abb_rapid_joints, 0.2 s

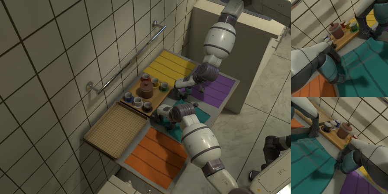R joints 127 26 -128 112 -137 60 -70, 696 -19 25, -1 1 -100, 100 -3 -1, 0, tips 22 49 152, 30 69 154, 6 68 153. L joints 66 47 -50 108 44 -64 26, 729 175 20, 1 0 -100, -91 41 -1, 56, tips 21 -18 153, 30 -94 154, 6 -96 154. Torso joints 444. Base. Camera 507 987 1278, 24 -58 -78, -94 -35 -2
T_ROB_R: MoveAbsJ [126.8,25.9,-128.2,112.1,-137.3,60.3,-70.1], vmax, fine, tool0;
T_ROB_R: g_MoveTo 0.0;
T_ROB_R: Set_thumb [22.1,49.0,151.8];
T_ROB_R: Set_index [29.6,69.0,153.9];
T_ROB_R: Set_middle [5.6,68.0,153.4];
T_ROB_L: MoveAbsJ [66.4,47.0,-49.8,108.4,44.0,-64.3,25.6], vmax, fine, tool0;
T_ROB_L: g_MoveTo 56.1;
T_ROB_L: Set_thumb [20.9,-18.1,152.7];
T_ROB_L: Set_index [29.8,-93.5,154.4];
T_ROB_L: Set_middle [5.8,-95.7,154.4];
Set_torso [444.1];
Set_base [0.0,0.0,0.0];

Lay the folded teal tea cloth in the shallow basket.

T_ROB_R: Set_thumb [23.0,57.9,148.7];
T_ROB_R: Set_index [29.3,60.9,150.8];
T_ROB_R: Set_middle [5.8,65.6,152.4];
T_ROB_L: MoveAbsJ [66.2,47.3,-49.8,108.6,44.2,-64.5,25.7], vmax, fine, tool0;
T_ROB_L: g_MoveTo 65.7;
T_ROB_L: Set_thumb [20.9,-12.1,152.7];
T_ROB_L: Set_index [29.8,-99.5,154.4];
T_ROB_L: Set_middle [5.8,-101.7,154.4];
Set_base [0.0,-0.1,0.0];
